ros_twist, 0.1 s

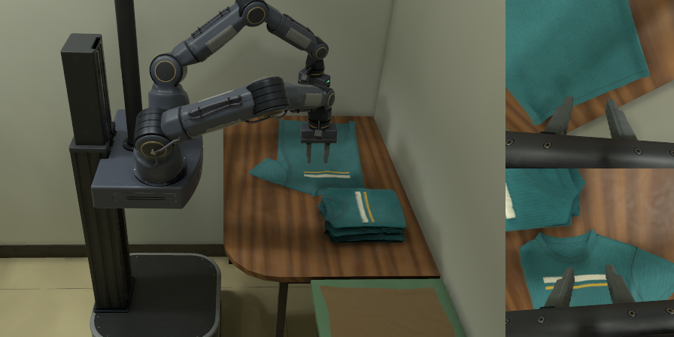R 551 -21 123, 5 0 -100, -100 6 -5, 43. L 578 368 123, 4 8 -100, -81 59 2, 45. Base. Camera 267 -1585 1163, 4 82 -57, 100 -3 3

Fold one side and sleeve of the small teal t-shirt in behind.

right_twist: {linear: {x: -0.037, y: 0.001, z: -0.008}, angular: {x: 0.00, y: 0.06, z: -0.03}}
right_gripper: {position: 0.043}
left_twist: {linear: {x: -0.026, y: 0.027, z: -0.009}, angular: {x: -0.07, y: 0.00, z: 0.51}}
left_gripper: {position: 0.045}
cmd_vel: {linear: {x: 0.000, y: 0.000}, angular: {z: 0.00}}
